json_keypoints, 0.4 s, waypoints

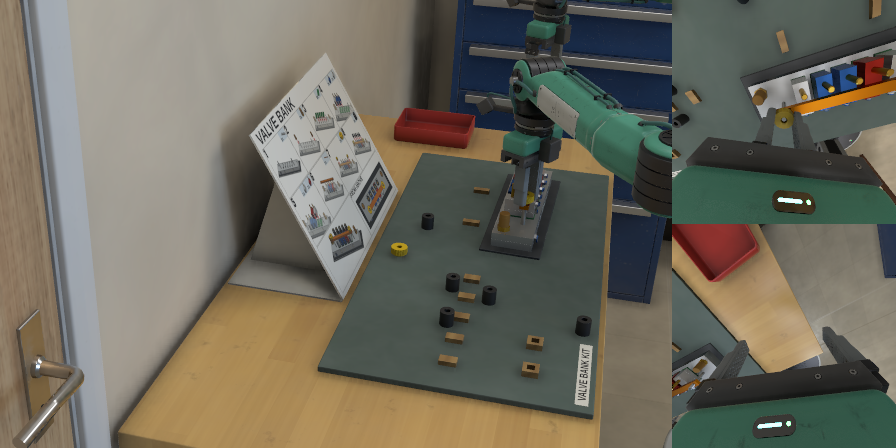R 704 -51 151, 0 0 -100, 0 -100 0, 110. L 520 400 96, 0 0 -100, -16 -99 0, 25. Base. Camera -92 1880 837, 50 -74 -46, -82 -57 2
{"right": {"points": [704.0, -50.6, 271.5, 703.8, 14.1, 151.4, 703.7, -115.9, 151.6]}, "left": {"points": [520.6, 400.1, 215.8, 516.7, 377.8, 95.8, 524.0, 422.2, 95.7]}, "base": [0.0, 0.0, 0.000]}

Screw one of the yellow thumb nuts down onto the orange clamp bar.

{"right": {"points": [703.8, -50.6, 271.3, 703.6, 14.1, 151.1, 703.6, -115.9, 151.5]}, "left": {"points": [520.4, 400.7, 215.6, 515.6, 391.5, 95.6, 524.5, 409.5, 95.5]}}
